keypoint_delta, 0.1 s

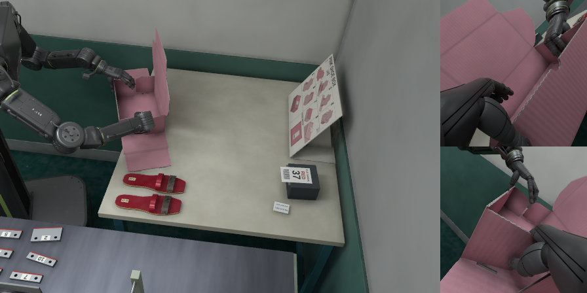R -287 1211 1286, -21 96 16, -12 -19 97, 0, tips 9 39 103, 18 45 106, 3 50 107, -11 39 102, -23 41 92. L -375 1162 1490, 37 93 -6, -92 37 16, 81, tips 12 13 102, 18 -89 104, 3 -89 105, -10 -90 102, -24 -88 86. Base. Camera 2045, 4 71 70, 100 -6 0

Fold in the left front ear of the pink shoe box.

R504501497500500498502499507t511537473i498474486m501483492r500500500l500500500 L525501510501500499497499484t500498501i500500500m500500500r499500501l500500500 B500500500
